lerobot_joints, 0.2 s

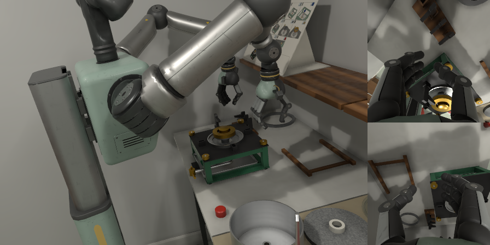R joints 126 22 -122 103 -65 28 4, 522 -114 1021, 0 0 -100, -96 27 1, 51, tips 0 -35 145, 23 33 146, 0 34 147, -23 33 147. L joints 124 29 -131 97 -68 24 -86, 563 236 991, 1 9 -100, 53 -85 -7, 20, tips 0 20 145, 23 -18 147, 0 -18 147, -23 -18 147. Torso joints 717. Base. Camera -45 -879 1448, 29 88 -38, 91 -38 -17
{"right_j1.pos": 125.9, "right_j2.pos": 21.8, "right_j3.pos": -122.2, "right_j4.pos": 103.3, "right_j5.pos": -65.2, "right_j6.pos": 28.3, "right_j7.pos": 3.7, "right_grip.pos": 40, "right_thumb_x.pos": 0.0, "right_thumb_y.pos": -34.8, "right_thumb_z.pos": 145.0, "right_index_x.pos": 23.0, "right_index_y.pos": 33.1, "right_index_z.pos": 146.4, "right_middle_x.pos": 0.0, "right_middle_y.pos": 33.9, "right_middle_z.pos": 146.6, "right_ring_x.pos": -23.0, "right_ring_y.pos": 33.5, "right_ring_z.pos": 146.8, "left_j1.pos": 124.4, "left_j2.pos": 28.6, "left_j3.pos": -131.4, "left_j4.pos": 97.3, "left_j5.pos": -68.1, "left_j6.pos": 23.8, "left_j7.pos": -86.2, "left_grip.pos": 16, "left_thumb_x.pos": 0.0, "left_thumb_y.pos": 19.5, "left_thumb_z.pos": 144.8, "left_index_x.pos": 23.0, "left_index_y.pos": -18.2, "left_index_z.pos": 146.9, "left_middle_x.pos": 0.0, "left_middle_y.pos": -17.9, "left_middle_z.pos": 147.0, "left_ring_x.pos": -23.0, "left_ring_y.pos": -18.3, "left_ring_z.pos": 147.1, "t1.pos": 716.8, "forward.pos": 0.0, "left.pos": 0.0, "turn_left.pos": 0.0}

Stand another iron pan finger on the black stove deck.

{"right_j1.pos": 125.9, "right_j2.pos": 21.8, "right_j3.pos": -122.2, "right_j4.pos": 103.4, "right_j5.pos": -65.2, "right_j6.pos": 28.3, "right_j7.pos": 3.7, "right_grip.pos": 41, "right_thumb_x.pos": 0.0, "right_thumb_y.pos": -35.1, "right_thumb_z.pos": 145.1, "right_index_x.pos": 23.0, "right_index_y.pos": 33.0, "right_index_z.pos": 147.1, "right_middle_x.pos": 0.0, "right_middle_y.pos": 33.6, "right_middle_z.pos": 146.5, "right_ring_x.pos": -23.0, "right_ring_y.pos": 33.6, "right_ring_z.pos": 146.1, "left_j1.pos": 118.7, "left_j2.pos": 31.4, "left_j3.pos": -130.1, "left_j4.pos": 89.5, "left_j5.pos": -68.1, "left_j6.pos": 19.3, "left_j7.pos": -111.2, "left_grip.pos": 16, "left_thumb_x.pos": 0.0, "left_thumb_y.pos": 20.3, "left_thumb_z.pos": 144.9, "left_index_x.pos": 23.0, "left_index_y.pos": -18.3, "left_index_z.pos": 146.8, "left_middle_x.pos": 0.0, "left_middle_y.pos": -18.4, "left_middle_z.pos": 147.0, "left_ring_x.pos": -23.0, "left_ring_y.pos": -18.4, "left_ring_z.pos": 147.0, "t1.pos": 717.4, "forward.pos": 0.1, "left.pos": 0.1, "turn_left.pos": 0.0}
